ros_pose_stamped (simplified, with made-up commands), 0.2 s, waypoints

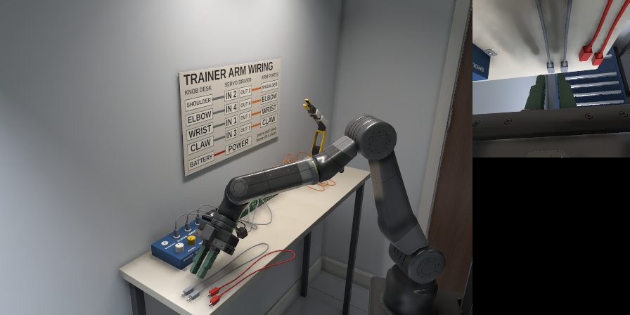R 610 358 866, 27 65 -71, -92 38 0, 17. Base. Camera 247 1079 1463, 32 -89 -34, -94 -33 -1
pose: {position: {x: 0.6098, y: 0.3584, z: 0.8657}, orientation: {x: -0.515, y: 0.769, z: 0.211, w: 0.315}}
gripper: {position: 0.0168}
base: {forward: 0.0000, left: 0.0000, turn_left: 0.000}

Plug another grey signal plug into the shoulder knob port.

pose: {position: {x: 0.6098, y: 0.3588, z: 0.8647}, orientation: {x: -0.515, y: 0.769, z: 0.210, w: 0.315}}
base: {forward: -0.0006, left: -0.0002, turn_left: 0.000}
